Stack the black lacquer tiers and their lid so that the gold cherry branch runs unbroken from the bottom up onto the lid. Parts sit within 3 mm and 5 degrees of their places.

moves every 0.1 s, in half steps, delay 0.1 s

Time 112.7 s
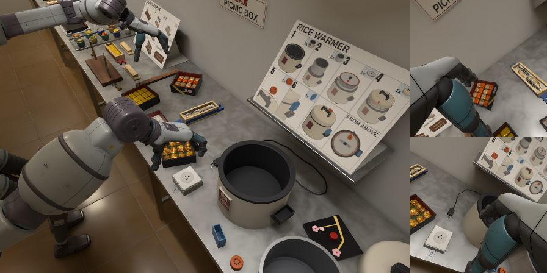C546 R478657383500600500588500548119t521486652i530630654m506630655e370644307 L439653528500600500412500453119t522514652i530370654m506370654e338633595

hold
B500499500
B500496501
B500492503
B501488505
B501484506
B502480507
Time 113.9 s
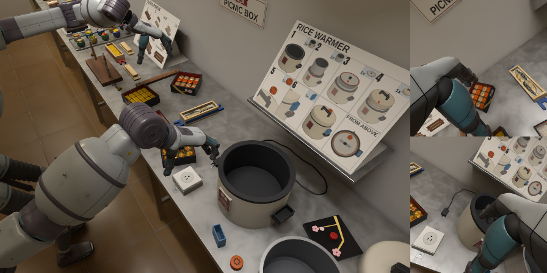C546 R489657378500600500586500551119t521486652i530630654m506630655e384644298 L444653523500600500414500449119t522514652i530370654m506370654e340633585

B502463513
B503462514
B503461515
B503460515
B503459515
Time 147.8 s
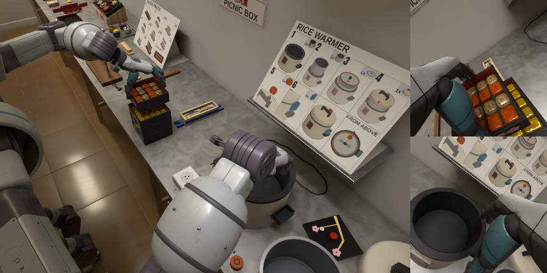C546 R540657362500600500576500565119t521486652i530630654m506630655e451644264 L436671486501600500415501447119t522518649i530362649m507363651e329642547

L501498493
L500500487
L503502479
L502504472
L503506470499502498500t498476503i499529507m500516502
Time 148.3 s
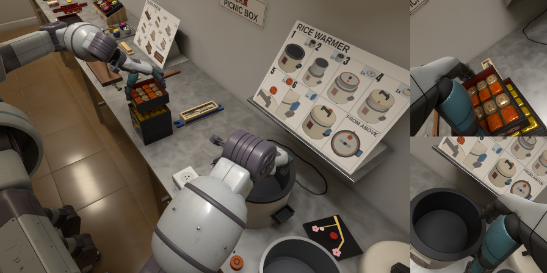C546 R540657362500600500576500565119t521486652i530630654m506630655e451644264 L436672483501600500415500447119t522517649i530362649m507363651e331643547

L505512473
L503518483
L501520493
L498518501
L498514501
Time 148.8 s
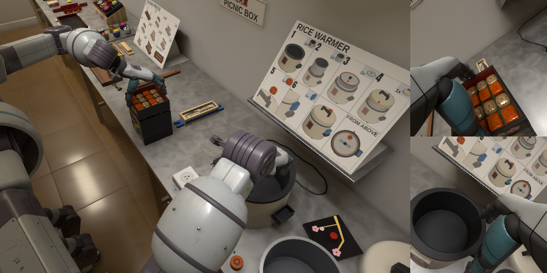C546 R540657362500600500576500565119t521486652i530630654m506630655e451644264 L437676478501600500415501447119t522517649i531362649m507363651e334646545

L500510500
L499506498e496498502
Lt498477503i499531507
L500502500500500500500
hold
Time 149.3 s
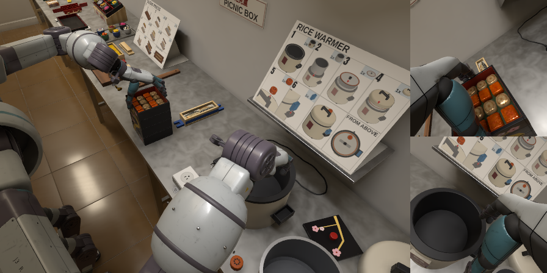C546 R540657362500600500576500565119t521486652i530630654m506630655e451644264 L437678478502600500415502447119t522517649i530362649m507363651e333647545

hold
Lt503482504i499523506m500512502
Lt498494502i500508503m500504501
Lt499500500i500499500m500499500
Lt499500500
Lt500499500i500499499m500499499
Lt500499499i500500499m500499498
Lt500501498i500498498m500497497
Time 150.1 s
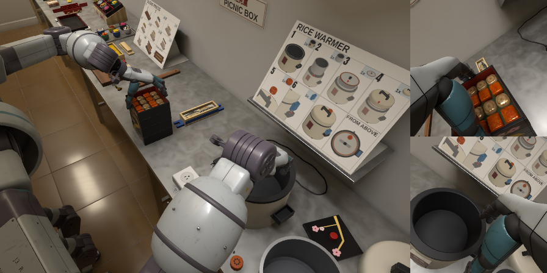C546 R540657362500600500576500565119t521486652i530630654m506630655e451644264 L437678478502600500415502447119t522521648i530359648m507361650e333647545

Lt499506496i500494495m500493495
Lt502513493i500490492m499491494
Lt501514492i499489491m499490492
Lt499509495m499493494
Lt499503497i500498498
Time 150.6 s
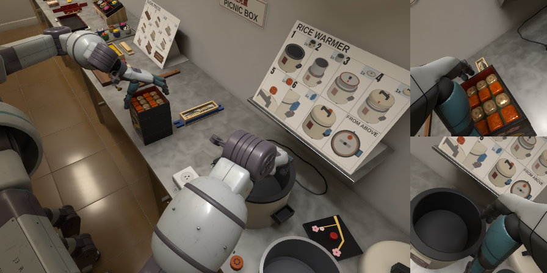C546 R540657362500600500576500565119t521486652i530630654m506630655e451644264 L437678478502600500415501447119t523533641i530350639m506351642e333647545

Lt499501498
hold
Ri502500500m501500500
Ri503500500m502500500
Ri503500500m503500500
hold
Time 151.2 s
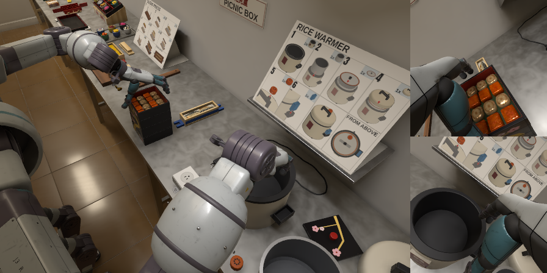C546 R540657362500600500576500565119t521486652i532629654m507630655e451644264 L437678478502600500415501447119t521537637i530348637m506347639e333647545

hold
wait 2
R508500489t500501500i500496501m500498500 L500488500
R517500476500502500500t500505501i500492501m500495500 L500470500
R531500458500506500500t500508501i500490500m500492500 L498442501
R546502443500510500500t500510501i500490500m500490500 L495422504e508454507
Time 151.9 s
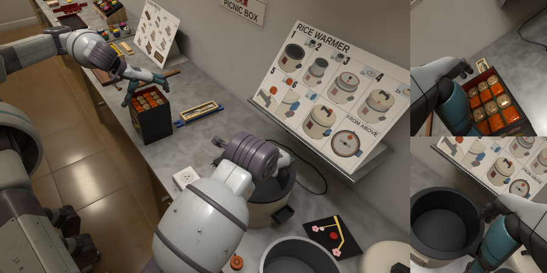C546 R541657360500600500576500565118t521488652i533625655m509628654e450644264 L437676478502600500415502447119t521537637i530348637m506347639e334646545

R562504430500514500500t500510500i500490500m500489500 L485408520e489444514
R575506426500518500500t500510500i500490500m500489500 L473408540e466444517
R585506432499520498500t500510500i500490500m500489500 L454422562
R589506441497520499500t500510500i500490500m500490500 L443442579501500502500
R595512458497520499500t500511500i500490500m500490500 L434464589
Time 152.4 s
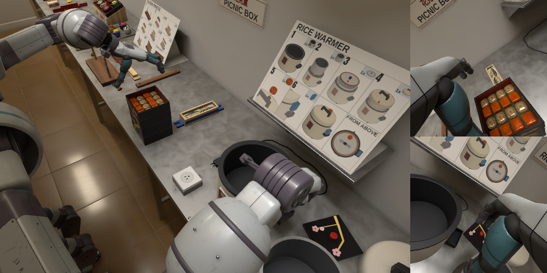C546 R558658343499600501584500555085t522504653i533608655m509611654e451643264 L432655485502600500415502448119t521537637i530348637m506347639e328634549

R602514473499522498500t500511500i500489500m500489500 L433478590e380486513
R597518489499520498500t500511500i501489500m500489500 L436492584e384490507
R589516501498518496500t500510500i500495500m500489500 L443496576e396494501
R584518513498516496500t500509500i500495500m500495500 L446500573499500503500e401496497
R586524521499518498500t500502500m500496500e552376588 L447498574e405492492
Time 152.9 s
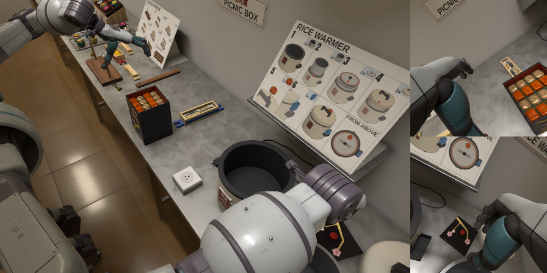C546 R582662337499600500592501540051t522521653i534592655m509594655e459612270 L416650507501600500415501448119t521537637i530348637m506347639e299631552

R586532525499518498500t500502500i500498500e558400607 L447502574e404492489
R582546527499516498500t500502500i500498500m500498500e558430616 L453504567
R578556524500514496500t499500500i501500500e561460617 L459500558
R561578520500510496500t500501500i500501500e553508588 L467498542
R541596511i500501500e540538556 L478498528
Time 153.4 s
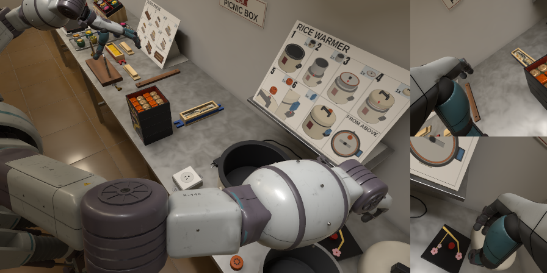C546 R602671343499600500596501527043t521526653i534589655m509590654e474589297 L403650524500600500415500448119t521537637i530348637m506347639e276629549

R518610505 L489500514
R505608506
R494594514
R490574520
R490550520
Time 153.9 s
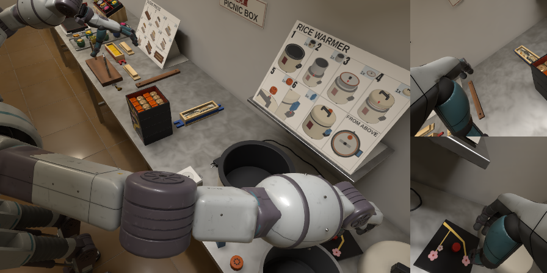C546 R607696345499600500597501525043t521526653i534590655m509589654e481599307 L400649528500600500415500448119t521537637i530348637m506347639e271628548

R491534513
R495516507
R498506501
hold
hold
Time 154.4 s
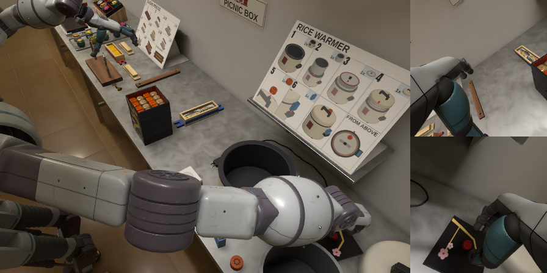C546 R606704348500600500597500525043t521526653i534590655m509589654e482601309 L400649528500600500415500448119t521537637i530348637m506347639e271628548

R501510502
R502522504
R501538506
R503546505
R502546504
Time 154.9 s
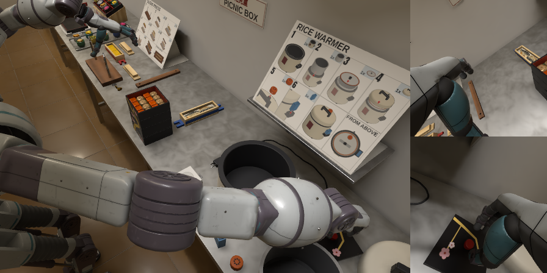C546 R606707349500600500597500525043t521526653i534590655m509589654e483603310 L400649528500600500415500448119t521537637i530348637m506347639e271628548

R501538502
R500526500
R498516501
R500508500
hold
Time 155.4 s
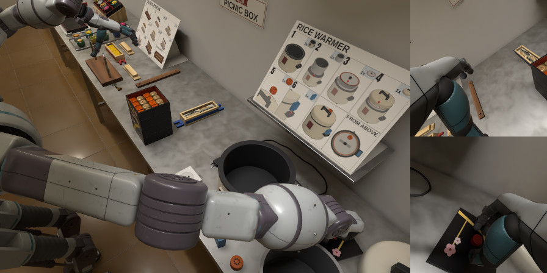C546 R606716349500600500597500525043t521526653i534590655m509589654e485608312 L400649528500600500415500448119t521537637i530348637m506347639e271628548

R500502500
hold
Rt500502500i500498500m500498500
Rt500505500i500495500m500495500
Ri500495500
Rt500505500i500495500m500495500
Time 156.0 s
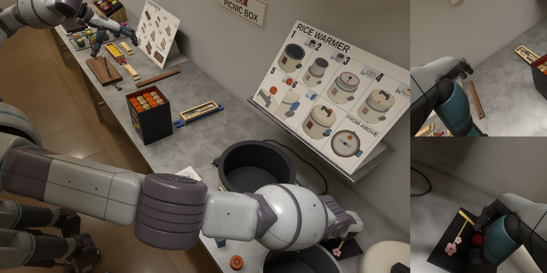C546 R606716350500600500597500525037t521528653i534586655m509586655e485609312 L400649528500600500415500448119t521537637i530348637m506347639e271628548

Rt500505500i500495500m500495500
Rt500505500i500495500m500495500
Rt500505500i500494500m500495500
Rt500505500i500494500m500495500
Rt500506500i500497500m500495500
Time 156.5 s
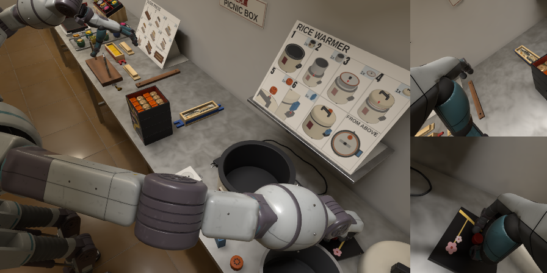C546 R606716350500600500597500525024t522534654i534579655m509578655e485609312 L400649528500600500415500448119t521537637i530348637m506347639e271628548

Rt500506500i500500499m500495500
Rt500506500m500495500
Rt500507500m501500500
Rt500504499
Rt500506498i499498500m500496498
Rt500509497i499495499m499493497
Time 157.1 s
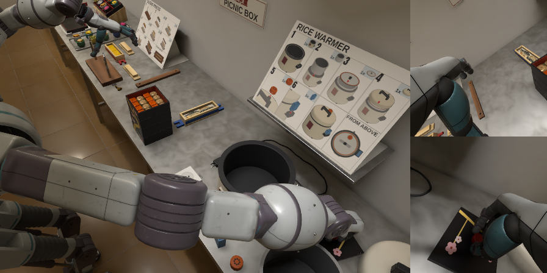C546 R606716349500600500597500525016t522540654i534579654m509575655e485609312 L400649528500600500415500448119t521537637i530348637m506347639e271628548

Rt501512496i499494498m499492497
hold
Ri499495499
R500500500
R500488500
R500472500
R503444501e494466492
R501418497e491458486
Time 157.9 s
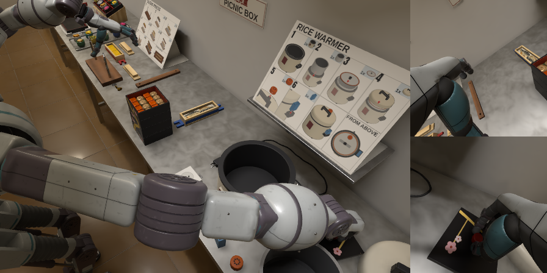C546 R606714349500600500597500525013t522542653i534578655m509573654e484607311 L400649528500600500415500448119t521537637i530348637m506347639e271628548

R505396491e486452480
R508392480
R513386476
R508390471
R489400472e472476451
